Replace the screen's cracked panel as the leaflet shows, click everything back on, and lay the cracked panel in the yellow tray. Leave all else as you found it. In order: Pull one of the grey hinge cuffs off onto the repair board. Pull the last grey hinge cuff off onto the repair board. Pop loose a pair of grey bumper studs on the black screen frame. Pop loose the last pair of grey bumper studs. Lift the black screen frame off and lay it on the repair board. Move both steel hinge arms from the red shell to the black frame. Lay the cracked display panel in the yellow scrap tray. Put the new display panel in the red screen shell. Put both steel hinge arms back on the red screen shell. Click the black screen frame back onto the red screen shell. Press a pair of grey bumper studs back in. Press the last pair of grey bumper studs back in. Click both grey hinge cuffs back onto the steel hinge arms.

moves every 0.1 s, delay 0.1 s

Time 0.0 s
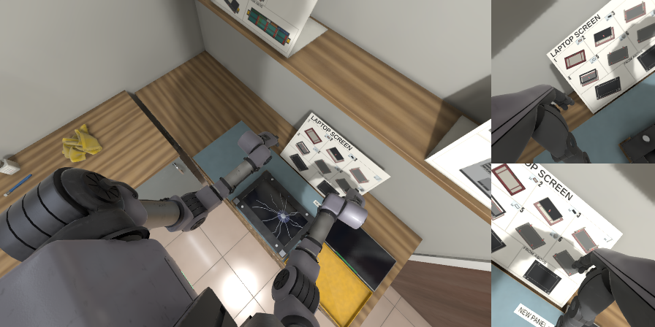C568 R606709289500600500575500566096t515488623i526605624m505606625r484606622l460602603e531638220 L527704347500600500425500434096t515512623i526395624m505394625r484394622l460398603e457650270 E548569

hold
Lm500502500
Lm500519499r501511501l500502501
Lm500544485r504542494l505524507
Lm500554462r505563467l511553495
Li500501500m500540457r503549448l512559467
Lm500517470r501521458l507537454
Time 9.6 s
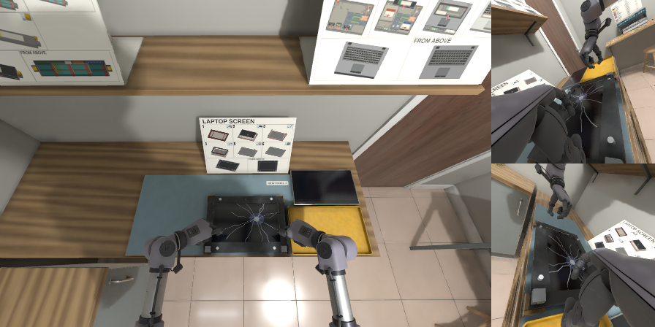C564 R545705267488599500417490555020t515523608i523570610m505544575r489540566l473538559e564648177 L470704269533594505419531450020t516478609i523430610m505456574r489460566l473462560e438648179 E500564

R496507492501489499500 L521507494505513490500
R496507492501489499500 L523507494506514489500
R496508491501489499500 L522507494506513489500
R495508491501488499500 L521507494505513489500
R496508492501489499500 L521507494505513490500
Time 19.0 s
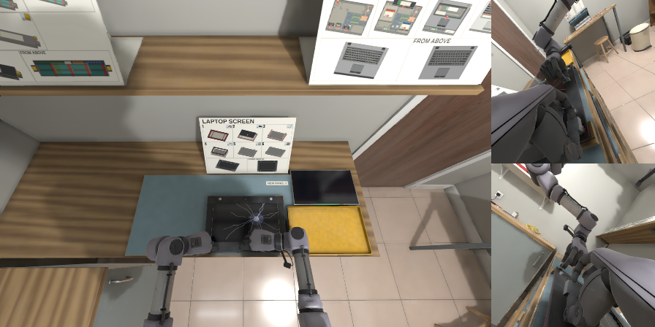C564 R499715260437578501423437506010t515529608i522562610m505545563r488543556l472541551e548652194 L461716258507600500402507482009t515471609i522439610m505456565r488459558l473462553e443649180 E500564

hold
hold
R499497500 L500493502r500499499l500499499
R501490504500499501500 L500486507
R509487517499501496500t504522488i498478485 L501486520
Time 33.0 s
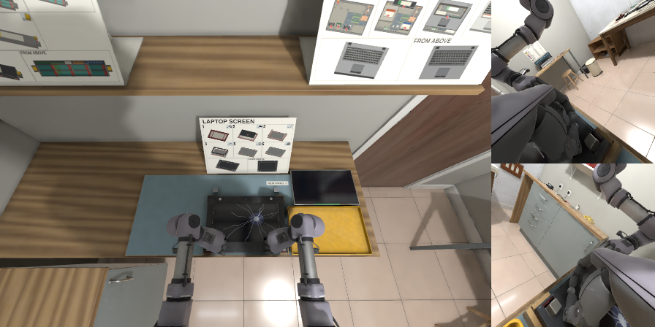C564 R530719258485598492408483464004t516530608i521554610m505544574r489540566l473538559e548652199 L472720259515599493409517537000t515466608i522445610m505457574r489460565l473462559e453652200 E500564

Rt502517492i499485490m500500497 Lt503480489i498519487m500500497r500500497
Rt501512495i499489493m500500497r500500497l500500498 Lm500500497r500500497l500500498
R500500501498500503500t501508496i499492495m500500497r500500497l500500498 L500500501499500498500t504481490i499518488m500500497r500500497l500500498
R501499501497500505500m500500497l500500498 L499499501497500495500i499518487m500500497r500499497l500500498
R501499501497500506500m500500497r500500497l500500498 L499499501497500494500t504479488i498519485m500500497r500499497l500499498
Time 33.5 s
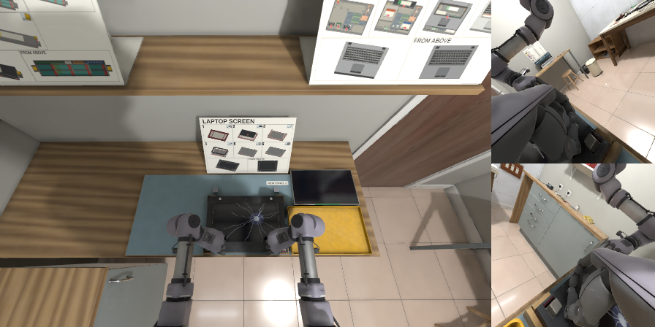C564 R530719258483598491409481464001t515533608i521554609m505544569r489540561l473538556e549652200 L472719258516598492409518537000t515466608i522445610m505456568r489460560l473462555e452652200 E500564

R500499501498500506500m500500497l500501498 L499499501497500494500t504481489i499517487m500500497l500499498
R501499501497500506500m500500497r500501497l500501498 L500499501497500494500t504481489i498518486m500500497r500499498l500499498
R501499501497500505500m500500497l500501498 L499499501497500495500i499518487l500499498
Rm500501498r500501498 L500499501t503486493i499514491m500499498r500499498
R500499501t502509496i499491494m500501498r500501499l500501499 Lt502491495i499510493m500499498r500499499l500499499
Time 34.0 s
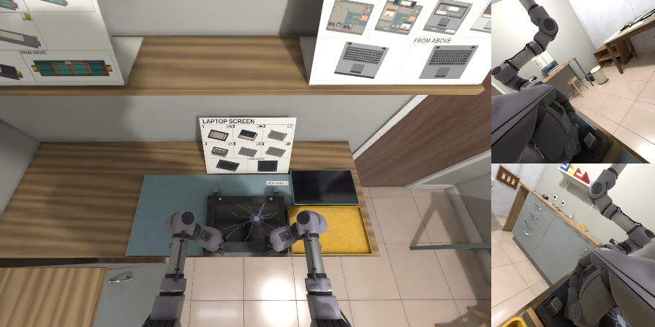C564 R530719258473595486411470465001t515533608i521554609m505544564r488541557l473539552e554653203 L472719259526596486411529536000t514465609i522445610m505456564r488458557l472461552e447653203 E500564

R500499501500500501500t502508497i499492495r500501499 L500499501500500499500m500499499r500499499l500499499
Rr500502499l500501499 Lt503489495i499511493
L500500501
Lt503487494i499513491
R500500500500500499500t501506497i500494496 Lt502490496i499510494
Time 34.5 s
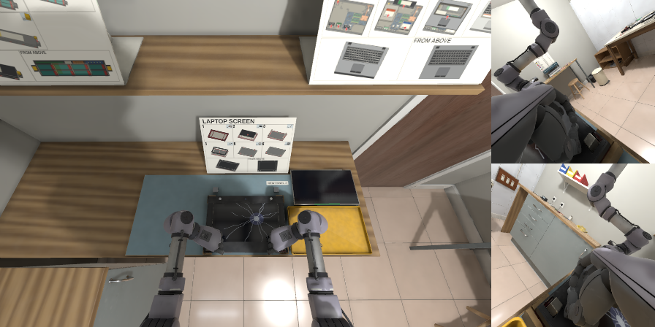C564 R530718258472595486412469465002t516533608i521554609m505545563r488543556l472540551e555653203 L472719259528595486412531536001t515466608i522445610m505455562r488457555l472460550e446653203 E500564

R499501500502500496500t500502499i500498499 L501500500502500504500t501497499i500503498
R499501500503500493500t500499500i500501500 L501501500504500507500t500501500i500499500
R499500500504500492500 L502501500504500508500
R499500500504500492500t500498500i500501500 L501500500504500508500t500501500i500499500
R499499500503500495500t500498500i500503500m500500501r500499501l500499501 L501499500503500505500t500502500i500498500
